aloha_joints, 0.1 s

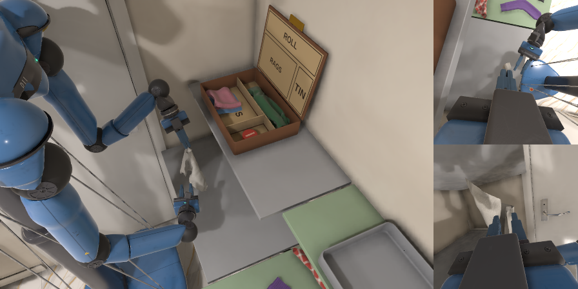R joints -6 -11 76 85 -65 68, 374 19 156, 25 94 -24, -97 25 0, 26. L joints -4 -2 129 35 -109 -66, 418 70 360, 17 -55 -82, -98 -9 -15, 2. Torso joints 839. Base. Camera 303 -669 1196, 20 63 -75, 93 -36 -5
[-0.076, -0.035, 2.255, 0.603, -1.898, -1.152, 0.02, -0.108, -0.188, 1.319, 1.490, -1.140, 1.192, 0.28, 0.839, 0.000, 0.000, 0.000]

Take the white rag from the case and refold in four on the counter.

[-0.076, -0.035, 2.255, 0.604, -1.899, -1.153, 0.01, -0.133, -0.204, 1.376, 1.480, -1.120, 1.239, 0.28, 0.839, 0.000, 0.000, 0.000]
